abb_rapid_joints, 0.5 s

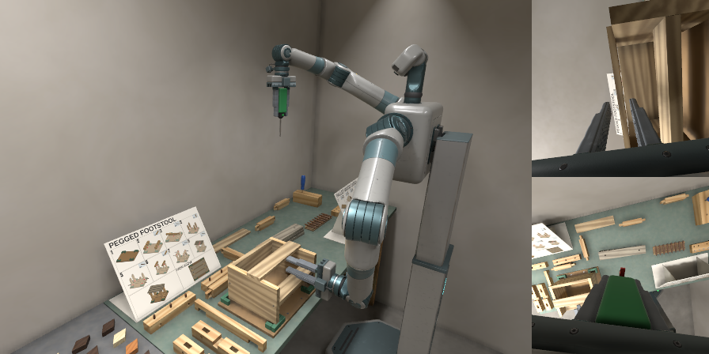R joints 119 -7 -88 60 116 -102 92, 575 152 674, 0 0 -100, -36 -93 0, 42. L joints 147 110 125 102 -100 -85 62, 282 506 179, 100 0 1, 1 -1 -100, 34. Torso joints 930. Base. Camera -213 1335 823, 56 -77 -31, -80 -59 1
T_ROB_R: MoveAbsJ [119.0,-7.5,-87.8,60.5,116.0,-102.0,92.5], vmax, fine, tool0;
T_ROB_R: g_MoveTo 41.8;
T_ROB_L: MoveAbsJ [146.9,110.4,125.5,101.7,-100.2,-84.6,62.2], vmax, fine, tool0;
T_ROB_L: g_MoveTo 34.0;
Set_torso [930.2];
Set_base [0.0,0.0,0.0];

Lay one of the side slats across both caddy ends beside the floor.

T_ROB_R: MoveAbsJ [119.1,-7.5,-87.8,60.5,116.0,-102.0,92.4], vmax, fine, tool0;
T_ROB_R: g_MoveTo 31.5;
T_ROB_L: MoveAbsJ [147.6,110.2,125.7,101.8,-99.7,-83.4,62.2], vmax, fine, tool0;
Set_base [-0.1,0.1,0.0];
